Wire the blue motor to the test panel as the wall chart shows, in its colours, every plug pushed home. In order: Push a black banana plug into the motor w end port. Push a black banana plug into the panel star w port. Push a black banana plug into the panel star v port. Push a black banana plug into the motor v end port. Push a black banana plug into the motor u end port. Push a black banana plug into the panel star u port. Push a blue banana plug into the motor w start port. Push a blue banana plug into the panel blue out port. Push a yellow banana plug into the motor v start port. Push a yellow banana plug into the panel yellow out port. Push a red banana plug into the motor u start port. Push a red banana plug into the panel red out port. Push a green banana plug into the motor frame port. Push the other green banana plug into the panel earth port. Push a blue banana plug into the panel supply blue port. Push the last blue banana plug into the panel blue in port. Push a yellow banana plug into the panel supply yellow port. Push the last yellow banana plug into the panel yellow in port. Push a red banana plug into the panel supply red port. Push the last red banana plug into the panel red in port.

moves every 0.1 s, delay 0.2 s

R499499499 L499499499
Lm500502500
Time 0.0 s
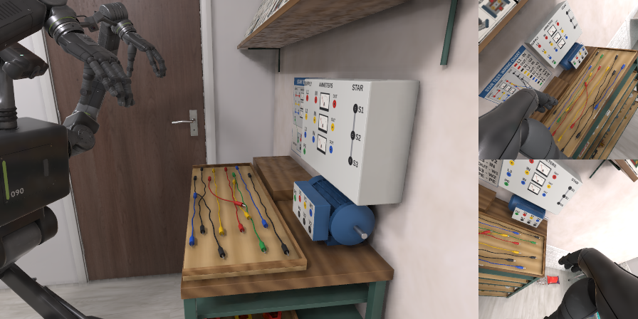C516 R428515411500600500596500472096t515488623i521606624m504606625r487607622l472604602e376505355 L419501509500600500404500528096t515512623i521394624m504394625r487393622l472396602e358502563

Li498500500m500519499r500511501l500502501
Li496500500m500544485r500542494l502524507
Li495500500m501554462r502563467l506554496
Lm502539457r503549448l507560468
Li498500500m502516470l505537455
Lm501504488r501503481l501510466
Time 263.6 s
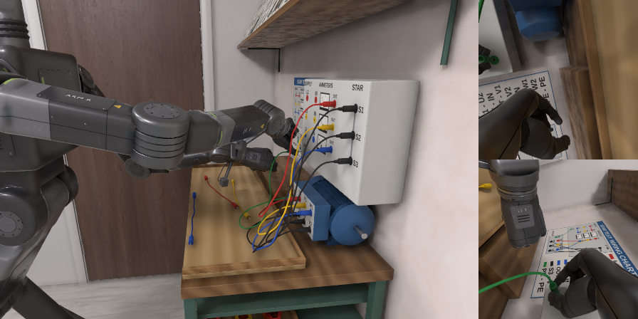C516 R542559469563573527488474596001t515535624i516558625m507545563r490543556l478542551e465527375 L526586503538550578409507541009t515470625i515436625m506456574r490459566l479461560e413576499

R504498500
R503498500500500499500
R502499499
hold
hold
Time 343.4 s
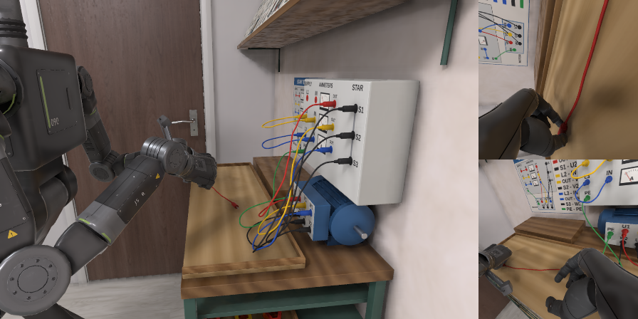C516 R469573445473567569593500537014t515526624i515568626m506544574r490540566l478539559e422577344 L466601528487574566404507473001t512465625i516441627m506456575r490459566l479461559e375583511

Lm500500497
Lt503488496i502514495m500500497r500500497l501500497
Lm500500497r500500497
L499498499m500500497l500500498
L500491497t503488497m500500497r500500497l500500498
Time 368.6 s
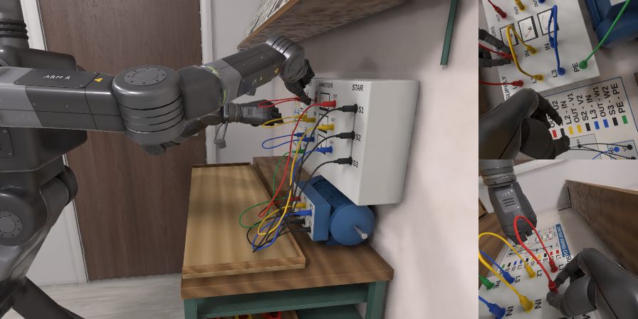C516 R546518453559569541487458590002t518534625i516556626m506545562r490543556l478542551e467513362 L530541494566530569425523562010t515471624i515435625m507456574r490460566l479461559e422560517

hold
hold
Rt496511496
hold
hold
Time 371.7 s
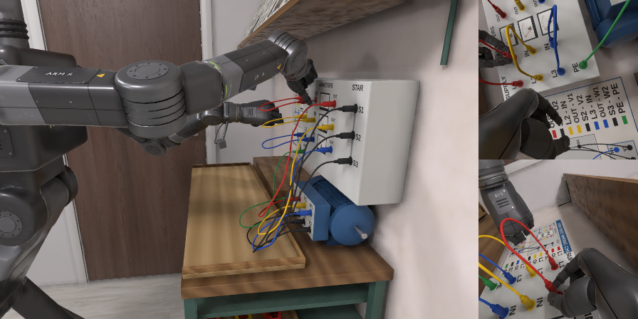C516 R547518453555574538494458590002t515534624i516556626m506545562r490543556l478542551e467511363 L531542494566530569425523562010t515471624i515435625m507456574r490460566l479461559e422560517

R499499498e500496497
R498499498
R496499498
R495500498
hold
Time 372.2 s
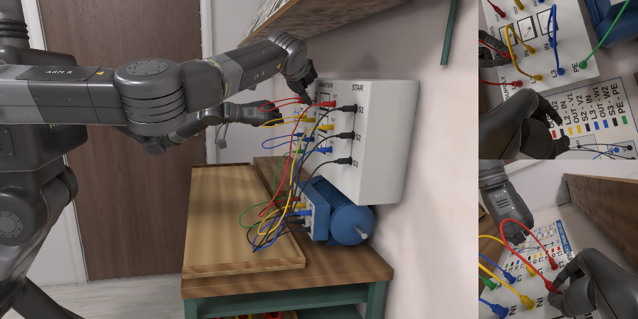C516 R547519452555574538494458590002t515534624i516556626m506545562r490543556l478542551e467510362 L531542494566530568425523562010t515471624i515435625m507456574r490460566l479461559e422560517

hold
hold
hold
hold
R498498500500499498500
R497498501500499496500
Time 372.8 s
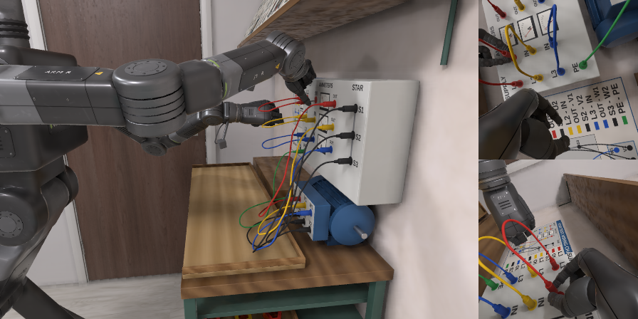C516 R546519452555574538494458590002t515534624i516556626m506545562r490543556l478542551e467510361 L531542494566530568425523562010t515471624i515435625m507456574r490460566l479461559e422560517

R499499501500499496500
R501499501500499496500
R503499500
R502499500
hold
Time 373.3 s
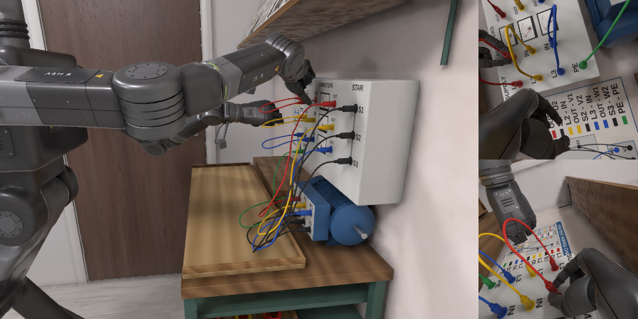C516 R546519453559571539490458590002t515534624i516556626m506545562r490543556l478542551e467511361 L531542494566530569425523562010t515471624i515435625m507456574r490460566l479461559e422560517

hold
hold
hold
R499499499
R497498499
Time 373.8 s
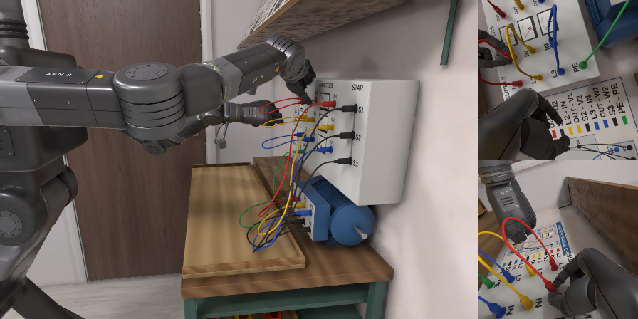C516 R547519453559571539490458590002t515534625i516556626m506545562r490543556l478542551e467511362 L531542494566530569425523562010t515471624i515435625m507456574r490460566l479461559e422560517

R496499499
R495499499
hold
R497498499
R498498499
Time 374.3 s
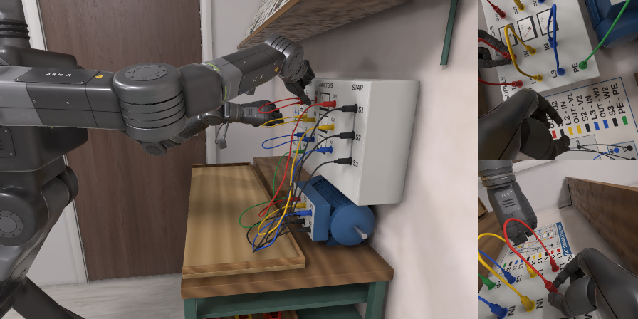C516 R546519453559571539490458590002t515534624i516556626m506545562r490543556l478542551e467511360 L531542494566530568425523562010t515471624i515435625m507456574r490460566l479461559e422560517

hold
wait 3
R499498498
R499498496
R500498495
R502499497
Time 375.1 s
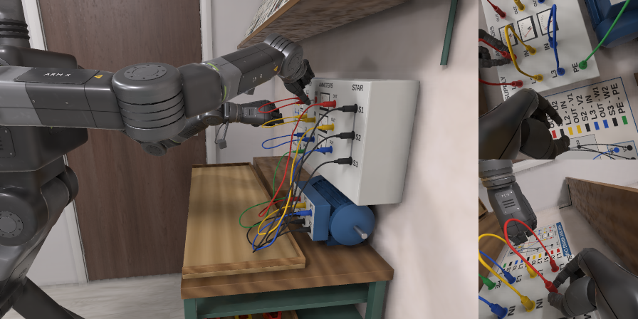C516 R546518452559571539490458590002t515534624i516556626m506545562r490543556l478542551e467511360 L531542494566530568425523562010t515471624i515435625m507456574r490460566l479461559e422560517

R503499499
R502499500
R501499500
hold
hold
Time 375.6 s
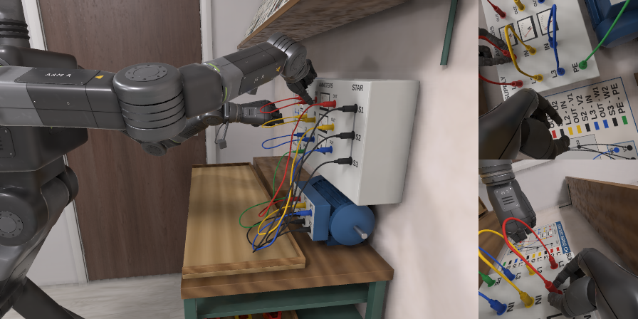C516 R547518452559571539490458590002t515534624i516556626m506545562r490543556l478542551e467511361 L531542494566530569425523562010t515471624i515435625m507456574r490460566l479461559e422560517

hold
R501497499
R502496499
R503496499
R504497499
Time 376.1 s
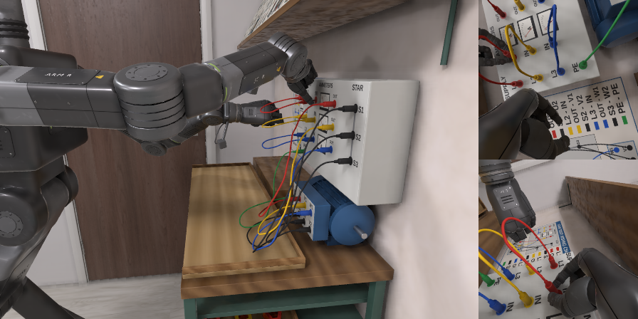C516 R548518452559571539490458590002t515534624i516556626m506545562r490543556l478542551e467511362 L531542494566530569425523562010t515471624i515435625m507456574r490460566l479461559e422560517

hold
hold
hold
hold
Rt500506498i501494498
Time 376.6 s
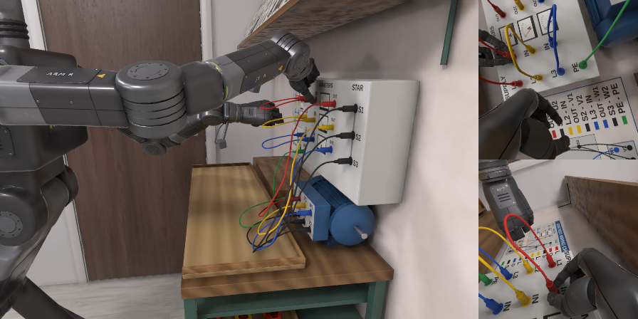C516 R549518452559571539490458590002t516534625i516556626m506545562r490543556l478542551e467511363 L531542494566530568425523562010t515471624i515435625m507456574r490460566l479461559e422560517

R498499499t501500500i500499500
R493501499501501497500t500499500i500501500
R488504498501501495500t500499500i500502500
R489503498501501496500t500498500i500502500
Rt500497500i500502500
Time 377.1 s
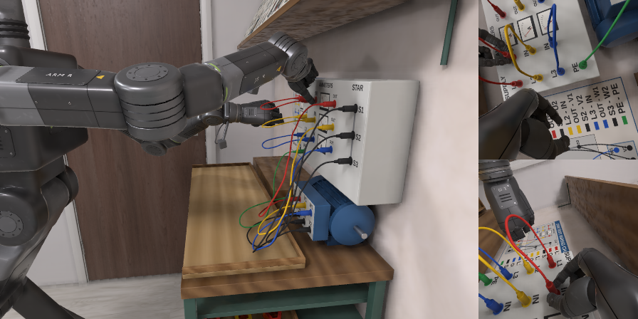C516 R547518452562568539489458590005t516532625i516559626m506545563r490543556l478542551e467512360 L531542494566530568425523562010t515471624i515435625m507456574r490460566l479461559e422560517

R497499500i499505499m500499504r500498503l500499503
Rt499505499i500495499m500498512r500497510l501498509
Rt499507500l501498508
Ri501494500
Rt500506498i501493498
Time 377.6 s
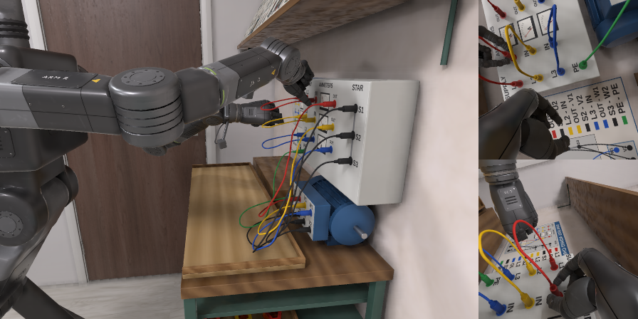C516 R546519452563567539489458590002t515533625i516558626m507543573r490540564l479539558e467513358 L531542494566530569425523562010t515471624i515435625m507456574r490460566l479461559e422560517

Rt502521492i504479491m500500498r500500498l500500498
Rt504533483i507467481m500500497r500500497
Rt505537481i507464478m500500497r500500497l501500497
R501498499t505537481i506464478m500500497r500500497
R505498498m500500497r500500497l501501498
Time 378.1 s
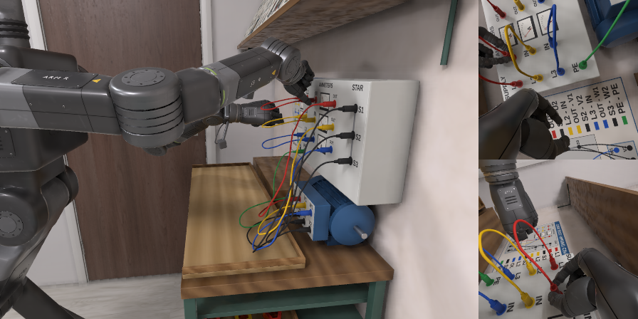C516 R546519452563567539489458590000t515535624i517556625m506543572r490540563l479539557e467513358 L531542494566530568425523562010t515471624i515435625m507456574r490460566l479461559e422560517

R508499497t505534483i506467481m500500497r500500497l500500498
R511500496t506537481i507464479m500500497r500500497l500500498
R513500495i507464478m500500497l500500498
R514500495m500500497r500501498l500501498
R512500495t505536481m500500497r500501498l500501498
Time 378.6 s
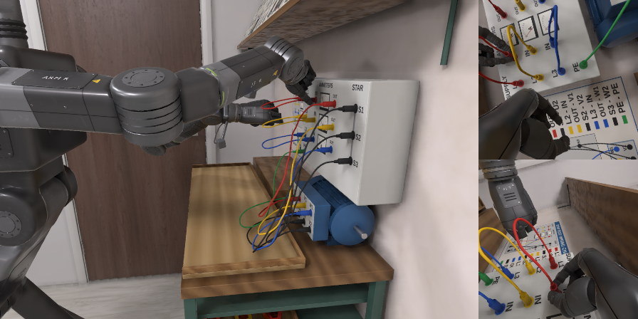C516 R548519452562568540488458590000t516536624i517556626m507543567r490540559l479540554e467513361 L530541494566530569425523562010t515471624i515435625m507456574r490460566l479461559e422560517

R509500496
R504500498
R499500499t503536481m500501499r499501499l500501499
R499500499
hold
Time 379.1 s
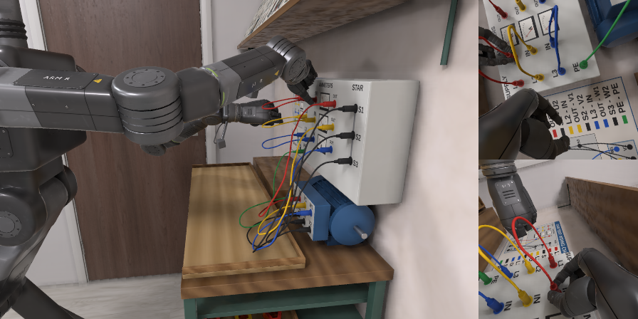C516 R548519452562568539489458590000t516536624i517556626m507544564r490541557l478541552e467513361 L531542494566530568425523562010t515471624i515435625m507456574r490460566l479461559e422560517

R500499499t505536481m500501499r500502499
hold
hold
Rt502520492i503480491r500499500 L493499499t500507500i500493500
Rt500501500i500499500 L485499499t500512500i500488500
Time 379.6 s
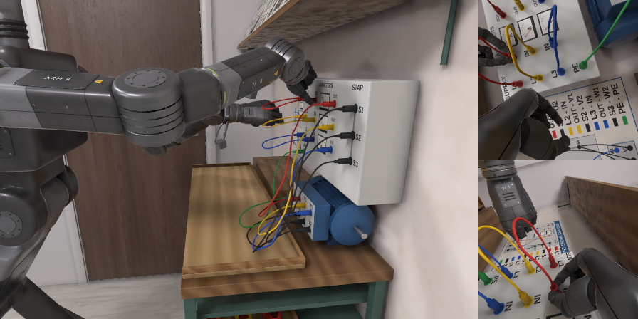C516 R548519452562567539489458590000t516536624i516556626m507545563r490543556l478542551e467514360 L531542494566530568425523562010t515471624i515435625m507456574r490460566l479461559e422560517

R499498499t500499500i499501500 L471498498
R497497499t499498500i497501500 L460498498
R494494497t500498499i499501499 L450497499
R488491495t500500499i499499499e499493487 L445495502
R480489492t499495500i498505499m500500502r500500502l500499501 L444492506
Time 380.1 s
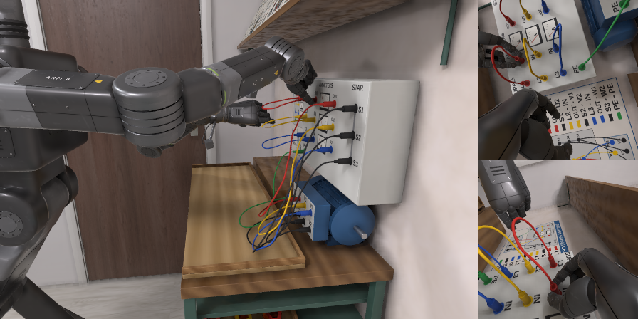C516 R547518452563567539489458590004t516533624i517559626m507545562r490542556l478542551e467513359 L516541493567530568426523563028t515483624i515424625m507456574r490460566l479461559e413564522

R473490490t499490501i498511500m500498504r500499504 L445491510
R464494488t500485501i499516500m500499508r500498507l501498505 L452490513
R458498485t500488500i500513500m500499504l501499504 L462489515
R454500478t500493500i500507500m500500506r500500504e486495457 L476491513
R453500471m500500505r500500502l500500502e481495453 L487494509
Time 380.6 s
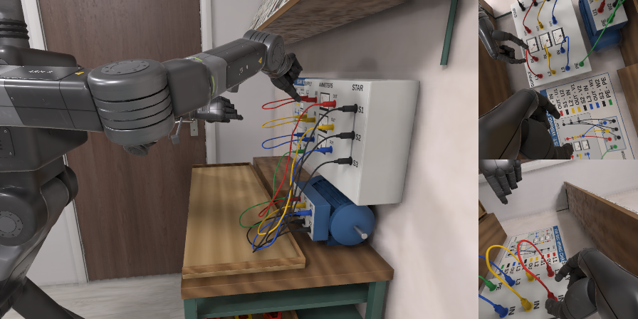C516 R533515447563567539489458590024t515519624i515574625m507544569r490540562l479539555e464510344 L492537498567530568426523563028t515483624i515423625m507456574r490460566l479461559e398563533

R455499464r500500502e477497452 L495497503
R459499460r500500502l500500502e474499454
R464500456e471501456
R467499453r500500501l500500502e467502457 L499498500
R472499450e463501458
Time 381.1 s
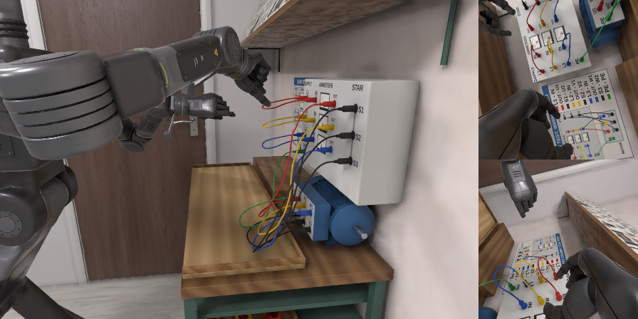C516 R512515429563567539489457590028t515517624i515577626m507544574r490540565l478539558e452509320 L488536500566530568425523563028t515483624i515423625m507456574r490460566l479461559e395562536

R476499449l501500501
R482499454
R487499460
R492499471
R496499483
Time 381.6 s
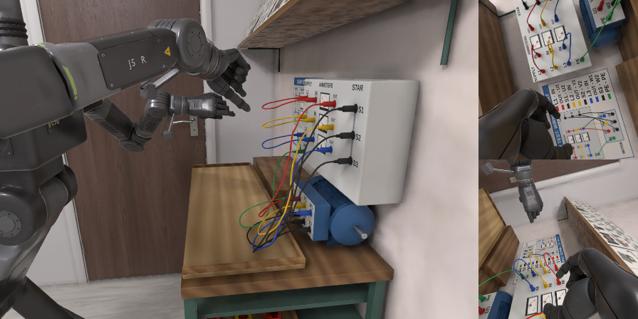C516 R501515405563567539489457590028t515517624i515577626m507544574r490540566l479539559e434510302 L488536500566530568425523562028t515483624i515423625m507456574r490460566l479461559e395561536

R499499493
hold
hold
hold
R499499500
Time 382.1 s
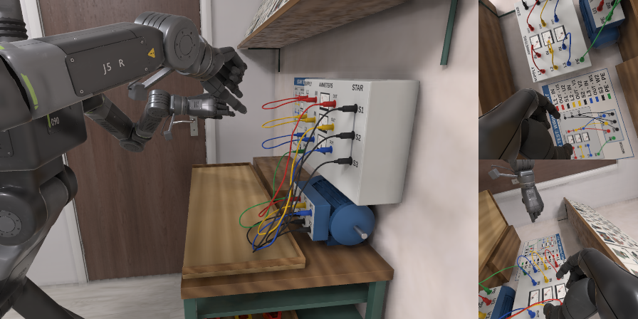C516 R501515401563567539489458590028t515517624i515577626m507544574r490540566l479539559e431511300 L488536500566530569425523562028t515483624i515423625m507456574r490460566l479461559e395561536

hold
hold
L500500501
hold
hold
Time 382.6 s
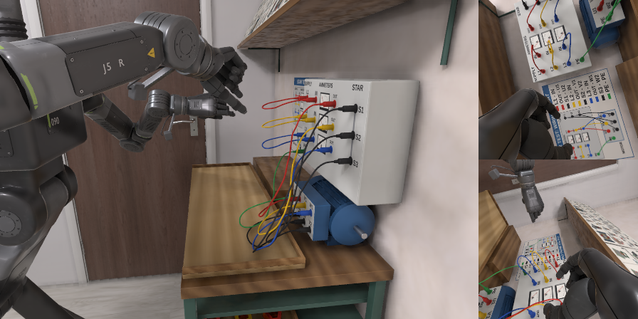C516 R500515401563567539489458590028t515517624i515577626m507544574r490540566l479539559e431511300 L488536500566530568425523562028t515483624i515423625m507456574r490460566l479461559e395561536

hold
hold
hold
hold
hold
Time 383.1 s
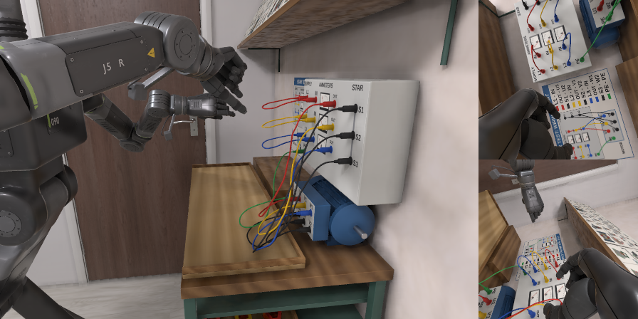C516 R500515401563567539489458590028t515517624i515577626m507544574r490540566l479539559e431511300 L488536500566530569425523562028t515483624i515423625m507456574r490460566l479461559e395561536

done
